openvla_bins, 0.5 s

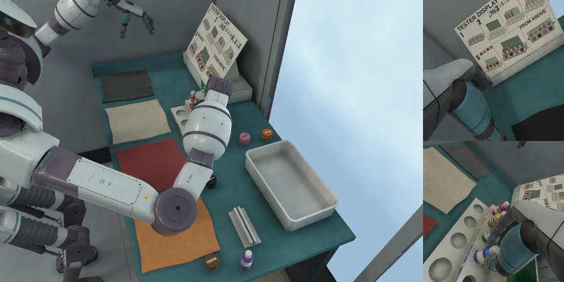R -21 -99 1302, 7 66 75, -36 -68 64, 28, tips 22 34 153, 30 82 155, 5 83 154. L -365 -527 1545, -4 71 70, -93 24 -29, 119, tips 21 13 152, 30 -130 154, 6 -130 154. Base. Camera 968, 4 -71 -70

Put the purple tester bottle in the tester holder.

131 116 79 126 130 130 87 128 124 128 128 132 128 128 132 128 128 128 128 128 128 128 255 128 128 128 128 128 128 128 128 128 128 128 128
